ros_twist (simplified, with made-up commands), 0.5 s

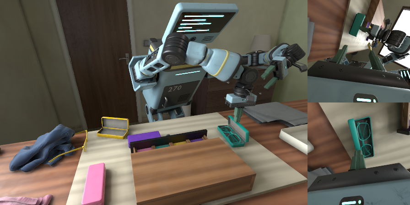R 494 53 906, 0 0 -100, -34 -94 0, 0. L 456 268 1045, 0 -82 -58, 0 -58 82, 66. Base. Camera 923 -543 1277, -85 36 -39, 41 91 -5

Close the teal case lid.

right_twist: {linear: {x: -0.022, y: -0.061, z: -0.015}, angular: {x: 0.00, y: 0.00, z: 0.00}}
right_gripper: {position: 0.000}
left_twist: {linear: {x: 0.000, y: 0.000, z: 0.000}, angular: {x: 0.00, y: 0.00, z: 0.00}}
left_gripper: {position: 0.066}
cmd_vel: {linear: {x: 0.000, y: 0.000}, angular: {z: 0.000}}
